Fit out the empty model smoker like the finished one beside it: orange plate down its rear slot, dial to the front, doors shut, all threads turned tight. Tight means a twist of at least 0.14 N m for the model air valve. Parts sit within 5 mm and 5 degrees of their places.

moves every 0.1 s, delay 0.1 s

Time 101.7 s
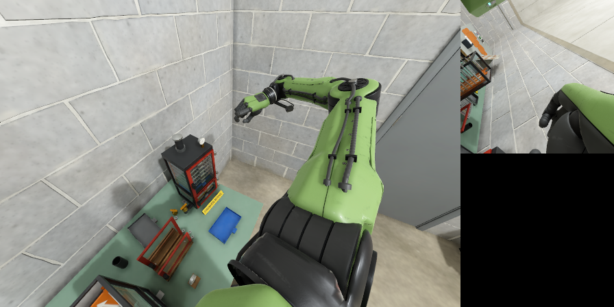C544 R505585381438579497440451437020t516523606i517571608m507544575r490540566e567542334 E452544

R498499500 B500500562
B500500569
B500500575
R499500499 B500500580
B500500583
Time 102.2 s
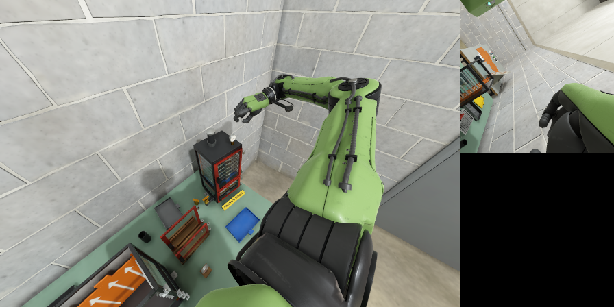C544 R505584381438579497440451437020t516523606i517571608m507544575r490540566e568542334 E452544

R499500499 B500500585
B500500586
B500500586
B500500586
B500500583
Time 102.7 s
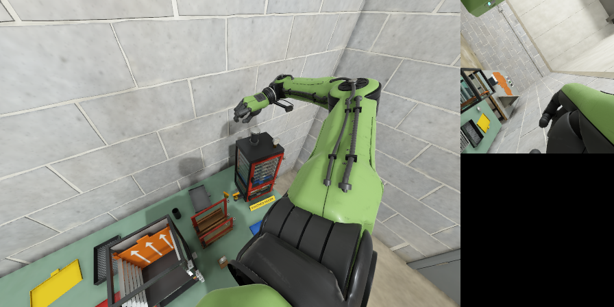C544 R505585381438579497440451437020t516523606i517571608m507544575r490540566e568542334 E452544

B500500579
B500500574
B500500568
B500500562
B500500554
